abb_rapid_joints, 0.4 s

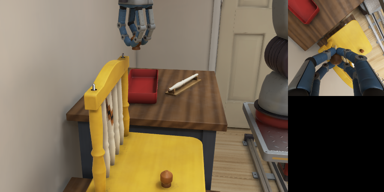R joints -13 8 105 0 67 -131, 764 100 1037, 0 0 -100, -80 60 0, 0, tips 19 -7 146, 18 8 146, -18 9 146, -18 -9 146. Torso joints 303. Base. Camera 619 913 1191, 14 -92 -36, -99 -15 0
MoveAbsJ [-12.5,8.2,104.7,0.0,67.1,-130.7], vmax, fine, tool0;
g_MoveTo 0.0;
Set_thumb [19.2,-6.9,145.6];
Set_index [18.4,7.9,145.7];
Set_middle [-18.4,8.7,145.9];
Set_ring [-18.4,-8.9,146.2];
Set_torso [302.9];
Set_base [0.0,0.0,0.0];

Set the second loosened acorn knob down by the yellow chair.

MoveAbsJ [-17.0,4.9,119.6,0.5,55.8,-109.1], vmax, fine, tool0;
Set_thumb [18.1,-1.0,143.0];
Set_index [18.4,-2.5,140.9];
Set_middle [-18.4,-2.6,140.9];
Set_ring [-18.4,3.0,141.0];
Set_base [0.0,0.2,0.0];
